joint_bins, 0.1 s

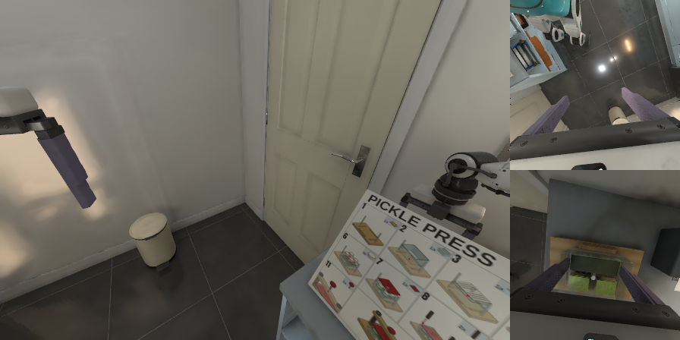R joints 97 58 -107 66 -82 81 59, 530 -474 68, 0 0 -100, -79 -62 0, 121. L joints 150 65 -117 104 -60 111 -124, 360 354 333, 0 0 -100, -29 96 0, 128. Torso joints 387. Base. Camera 160 3 521, 86 3 -51, 3 -100 0

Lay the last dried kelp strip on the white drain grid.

128 128 128 128 128 128 128 241 128 128 128 128 128 128 128 255 128 128 128 128
